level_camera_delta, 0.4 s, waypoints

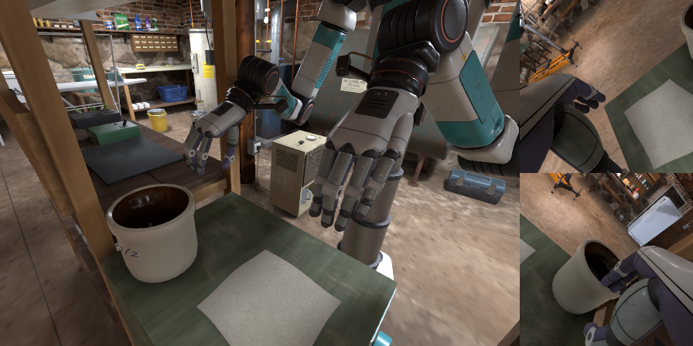R -97 230 460, -19 98 -9, -66 -20 -72, 54, tips 16 14 122, 21 82 123, 4 83 123, -12 84 120, -28 85 106. L 111 174 271, 0 100 0, 67 0 74, 93, tips 15 10 122, 21 -103 119, 4 -105 123, -13 -106 119, -28 -101 98. Camera 396, 1 47 88, 100 -1 0

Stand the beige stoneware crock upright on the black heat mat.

R462495445497494491502t500498500i500501500m500500500r500500500l500500500 L500500500
